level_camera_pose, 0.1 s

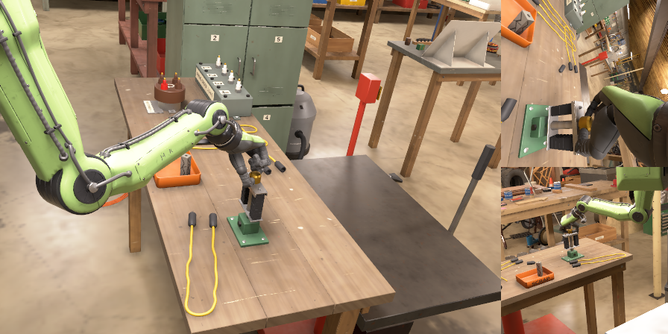R 84 561 903, 48 85 -20, 39 -1 92, 11, tips 17 28 106, 18 64 108, 6 44 66, -10 42 59. Base. Camera 705, 6 50 86, 99 -12 0
R521640476548585480539499592011t500500500i500500500m500500500r500500500 B500500500

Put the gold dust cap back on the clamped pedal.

R521641476533592479555500584007t501502499i501495499
